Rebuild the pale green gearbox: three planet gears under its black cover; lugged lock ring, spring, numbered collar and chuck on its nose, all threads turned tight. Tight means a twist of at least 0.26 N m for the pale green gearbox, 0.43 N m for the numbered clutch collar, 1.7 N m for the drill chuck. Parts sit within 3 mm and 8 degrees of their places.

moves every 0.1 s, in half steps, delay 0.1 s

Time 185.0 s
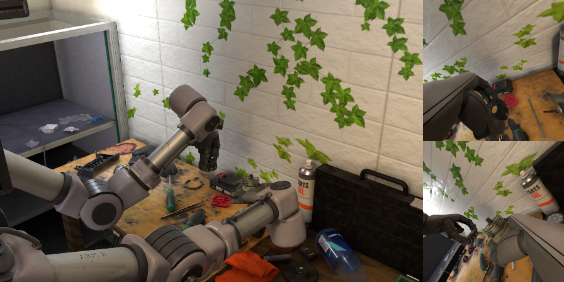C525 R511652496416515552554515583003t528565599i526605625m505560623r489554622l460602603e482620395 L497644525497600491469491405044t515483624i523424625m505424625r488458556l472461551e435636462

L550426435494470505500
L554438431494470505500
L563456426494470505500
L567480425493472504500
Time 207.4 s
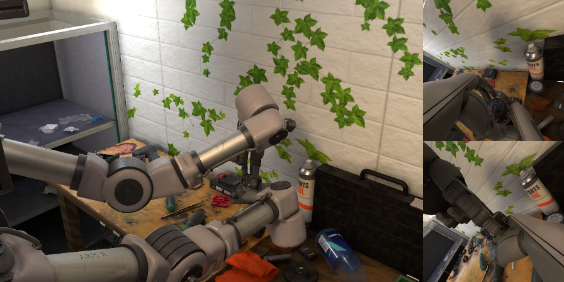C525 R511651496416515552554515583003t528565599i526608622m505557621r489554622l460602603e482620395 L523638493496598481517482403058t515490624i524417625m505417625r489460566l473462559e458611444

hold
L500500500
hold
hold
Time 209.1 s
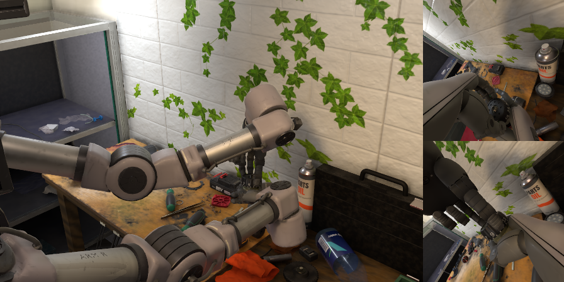C525 R511651496416515552554515583003t528565599i526608622m505557621r489554622l460602603e482620395 L523638493496598481525482405048t515485625i523422626m505422626r489460566l473462559e460607445

L502500499495588483500t503462489i499519496m500519494r500500497
L499500498496602480500t504458485i498522495m500521492r500500497l500500497
L497500500497606479500t504458484i498524494m500524492r500500497
L498498501497606479500t504458484i498525494r500500497l500500498
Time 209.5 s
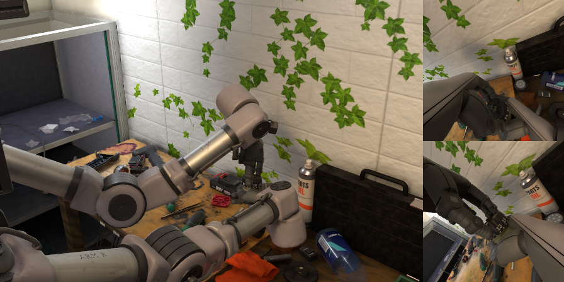C525 R511652496416515552554516583003t528565599i526608622m505557621r489554622l460602603e482620395 L523639492496598480460480411044t515482624i523423625m505423625r489460563l473462557e454621442

L498498501497604479500r500500497l500500498
L500498500496606480500i498524494r500500497l500500498
L500500500496604480500
L498500501494608478500r500499498l500499498
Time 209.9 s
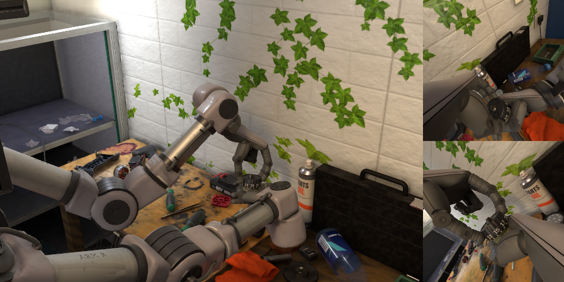C525 R511652496416515552554515583003t528565599i526608622m505557621r489554622l460602603e482621395 L522639492496598481406489467044t514482624i523424625m505423625r489460559l473462554e447628450

L498498501494604478500
L498498501494604481500
L498500501494604481500t506457484r500499499l500499498
L498498501494588481500
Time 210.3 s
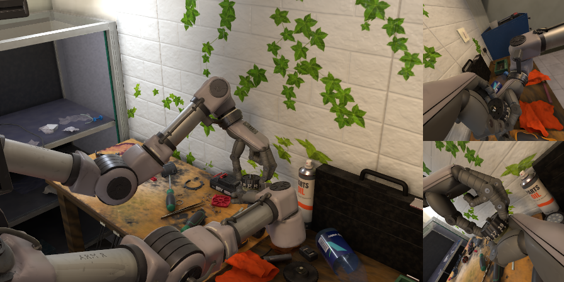C525 R511652496416515552554515583003t528565599i526608622m505557621r489554622l460602603e482621395 L522639492495598481410504543044t514482624i523424625m505423625r488459557l473461552e444623467

L498498501495568486500
L499500498498538491500r500499499l500499500
L499498498500512497500
L499500498
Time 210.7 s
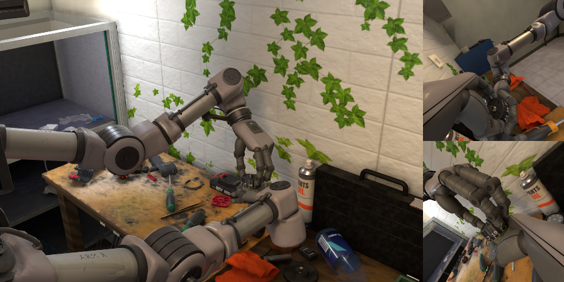C525 R511651496416515552554515583003t528565599i526608622m505557621r489554622l460602603e482621395 L522639493497598480435513575044t514482624i523424625m505424625r488458556l472460551e448609474

hold
Lt505466490i499518496m500518494
Lt501488498i500506499m500506498
Lt500501500i500499500m500499500
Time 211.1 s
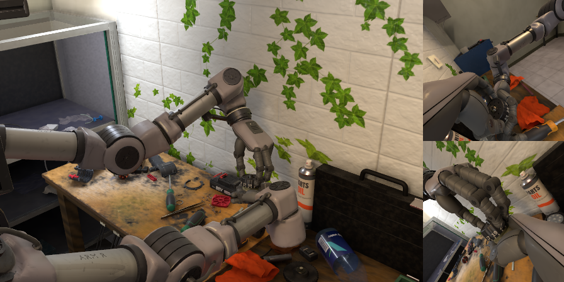C525 R511651496416516552554515583003t528565599i526608622m505557621r489554622l460602603e482621395 L522639493497598481435513575044t514483624i523424625m505423625r488457556l472460551e448609474

L500500500
L500500500500496503500i500499500m500499500
L500500500500488503500t500499500i500499500m500499500
L500500500501476504500t500501500i500497500m500497500
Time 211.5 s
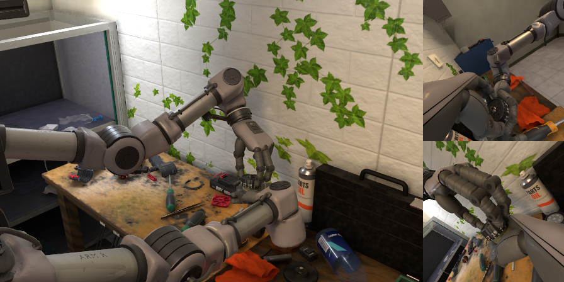C525 R511651496416515552554515583003t528565599i526608622m505557621r489554622l460602603e482621395 L522639492496598480434512574049t513485625i523422625m505422625r488457556l472460551e448609474

L500500500503444513500t501506499i501494500m500493500r500501503l500501502
L502500499503412519500t502507500i501493500m500493500r500502506l501502505
L502502499504396520500t501504500i500496500m500496500r500503507l501502506
L502500499504392520500t501500500i500499500m500501500r500501505
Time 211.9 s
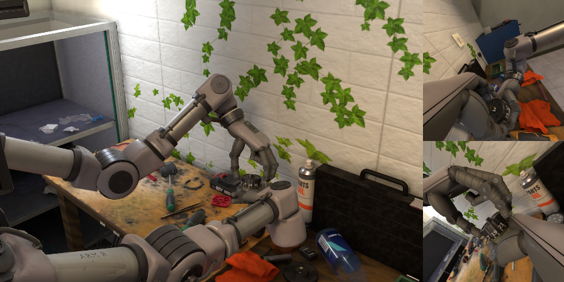C525 R511651496416515552554515583003t528565599i526608622m505557621r489554622l460602603e482620395 L522639493496598480406503534061t515491624i524416625m505415626r488459560l473462555e444621469

L502500499504394520500t500498500i500502500r500500504l500500503
L503500500506392522500m500502500l500500502
L503500500506394522500r500500502
L503500500506396522500
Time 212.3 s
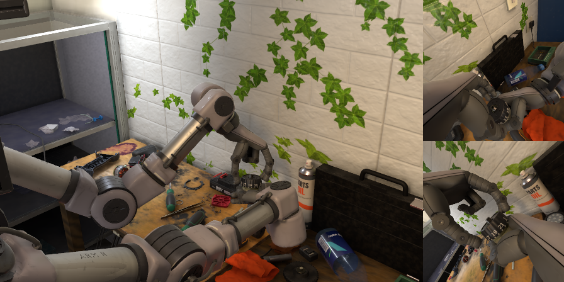C525 R511652496416515552554515583003t528565599i526608622m505557621r489554622l460602603e482620395 L522639492497598480411488456058t515490624i524417625m505416626r489460565l473462559e446629453

L503500500505394524500
L503498500505394524500
L503498500507394523500
L504500502507398523500
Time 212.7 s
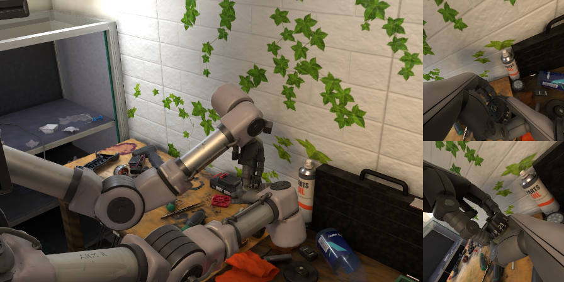C525 R511651496416515552554515583003t528565599i526608622m505557621r489554622l460602603e482620395 L522639493497598479472479406058t515490624i524417625m505417626r489460566l473462559e453622443

L501500502506412519500
L500498503505432514500
L498498501502462509500
hold
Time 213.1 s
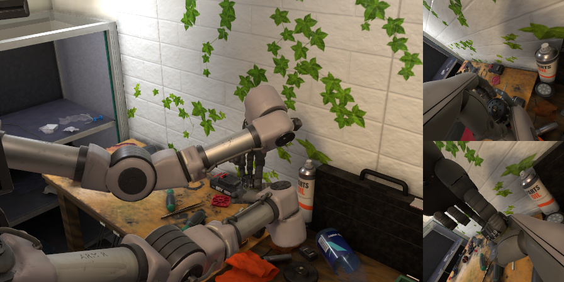C525 R511651496416515552554515583003t528565599i526608622m505557621r489554622l460602603e482620395 L523639493496598481531483406058t515490624i524417625m505417626r489460566l473462559e460607445

hold
hold
Lt500499500i500501500m500501500
L503500500499502498500t500495500i500505500m500505500
L503502500499504498500m500505500
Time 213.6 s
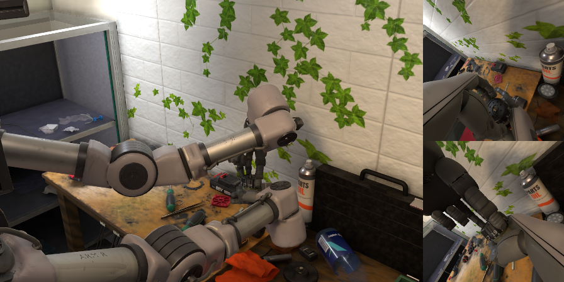C525 R511651496416515552554515583003t528565599i526608622m505557621r489554622l460602603e482620395 L522639493496598481533483407058t515490624i524417625m505417626r489460566l473462559e460605446

L501500502500506497500t500495500i500505500m500505500
L500500500500514497500t500496500i500505500m500505500
L500500500499528496500t500501500i500505500m500506500
L502500499498560489500t500492499m500504498
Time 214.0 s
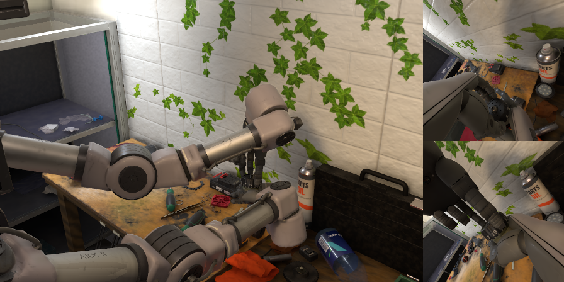C525 R511651496416515552554515583003t528565599i526608622m505557621r489554622l460602603e482620395 L523639493496598481527482405048t515485624i523423625m505422626r489460566l473462559e460607445

L500500497497592481500t501475495i499511498m500510496r500500497l500500498
L497502497496606480500t503459488i499518496m500517494
L497500500496608480500t503458485i498522494m500521493r500500497l500500497
L498498501496610477500t503457484i498524493m500523492r500500497
